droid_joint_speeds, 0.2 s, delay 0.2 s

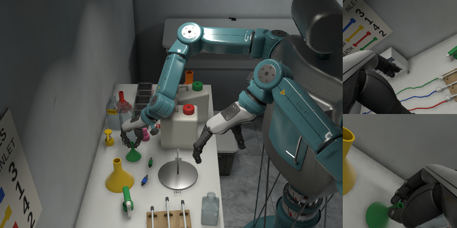R joints 101 36 -122 91 48 -66 108, 598 -269 867, 4 -3 -100, 83 -55 5, 6, tips 15 36 123, 21 56 124, 4 58 125. L joints 115 46 -74 120 79 -98 71, 462 171 1175, 0 0 -100, -100 0 0, 96, tips 15 12 123, 21 -106 124, 4 -106 125. Torso joints 297. Base. Camera 776 783 1790, -24 -77 -60, -95 31 -1

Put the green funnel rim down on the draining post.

[0.48, 0.19, 0.04, 0.44, 0.27, -0.08, -0.45, 1.00, 0.000, 0.000, 0.000, 0.000, 0.000, 0.000, 0.000, -0.005, -0.001, -0.01, 0.01, 0.00, 0.00, -0.01, 0.01, 0.00, 0.00, 0.000, 0.000, 0.000, 0.000, 0.000, 0.000, 0.000, 0.000, 0.000, 0.003, 0.000, 0.000, 0.00]
